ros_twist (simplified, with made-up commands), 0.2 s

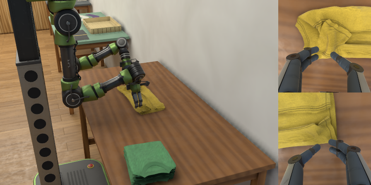R 414 -167 52, 8 0 -100, 0 -100 0, 21, tips 0 -19 146, 12 19 147, -12 19 147. L 443 123 72, 0 0 -100, 0 -100 0, 30, tips 0 24 145, 12 -23 146, -12 -23 147. Base. Camera -49 -1675 876, 27 86 -43, 95 -31 -3

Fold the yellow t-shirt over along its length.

right_twist: {linear: {x: 0.000, y: 0.000, z: 0.000}, angular: {x: 0.00, y: 0.00, z: 0.00}}
right_gripper: {position: 0.022}
right_thumb: {thumb_x: 0.000, thumb_y: 0.000, thumb_z: 0.000}
right_index: {index_x: 0.000, index_y: 0.000, index_z: 0.000}
right_middle: {middle_x: 0.000, middle_y: 0.000, middle_z: 0.000}
left_twist: {linear: {x: -0.003, y: 0.014, z: 0.006}, angular: {x: 0.00, y: 0.00, z: 0.00}}
left_gripper: {position: 0.030}
left_thumb: {thumb_x: 0.000, thumb_y: 0.000, thumb_z: 0.000}
left_index: {index_x: 0.000, index_y: 0.000, index_z: 0.000}
left_middle: {middle_x: 0.000, middle_y: 0.000, middle_z: 0.000}
cmd_vel: {linear: {x: 0.000, y: 0.000}, angular: {z: 0.00}}
